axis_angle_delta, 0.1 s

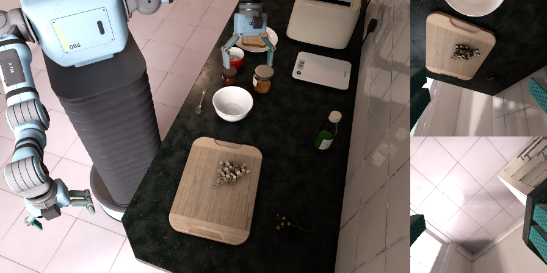R 553 -212 116, 0 0 -100, 0 100 0, 120. L 393 402 271, 48 -21 -85, 30 95 -7, 117. Camera 993 -16 915, -53 25 -81, 42 91 0

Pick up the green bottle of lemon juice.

right position: 0.0 0.0 0.0
left position: 2.1 1.8 -1.8; rotation: -0.75 0.10 0.65 15.3; gripper: 11.4
